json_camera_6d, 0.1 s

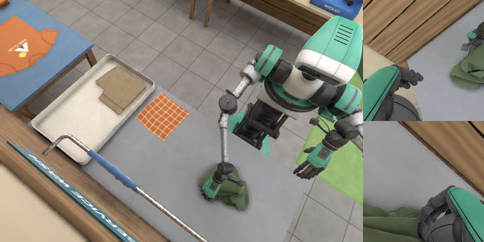R 156 403 1149, -8 44 89, -54 73 -42, 0, tips 16 47 120, 20 59 125, 5 53 123, -12 52 122, -28 54 109. L 525 178 905, -6 40 91, 56 -75 36, 96, tips 15 12 123, 21 -106 124, 4 -106 125, -13 -107 122, -28 -104 102. Base. Camera 1234, 6 -41 -91
{"right": {"position": [0.156, 0.403, 1.149], "rotation": [0.836, 0.519, -0.179, -0.542, 0.730, -0.416], "gripper": 0.000, "thumb": [0.016, 0.047, 0.120], "index": [0.020, 0.059, 0.125], "middle": [0.005, 0.053, 0.123], "ring": [-0.012, 0.052, 0.122], "little": [-0.028, 0.054, 0.109]}, "left": {"position": [0.525, 0.178, 0.905], "rotation": [-0.830, -0.528, 0.181, 0.556, -0.748, 0.363], "gripper": 0.096, "thumb": [0.015, 0.012, 0.123], "index": [0.021, -0.106, 0.124], "middle": [0.004, -0.106, 0.125], "ring": [-0.013, -0.107, 0.122], "little": [-0.028, -0.104, 0.102]}, "base": [0.000, 0.000, 0.000]}

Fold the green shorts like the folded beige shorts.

{"right": {"position": [0.158, 0.391, 1.133], "rotation": [0.836, 0.519, -0.178, -0.541, 0.727, -0.423], "gripper": 0.000, "thumb": [0.020, 0.072, 0.105], "index": [0.020, 0.037, 0.115], "middle": [0.005, 0.048, 0.120], "ring": [-0.012, 0.052, 0.122], "little": [-0.028, 0.054, 0.109]}, "left": {"position": [0.526, 0.178, 0.905], "rotation": [-0.830, -0.528, 0.181, 0.555, -0.748, 0.363], "gripper": 0.096, "thumb": [0.015, 0.012, 0.123], "index": [0.021, -0.106, 0.124], "middle": [0.004, -0.106, 0.125], "ring": [-0.013, -0.107, 0.122], "little": [-0.028, -0.104, 0.102]}, "base": [0.000, 0.000, 0.000]}
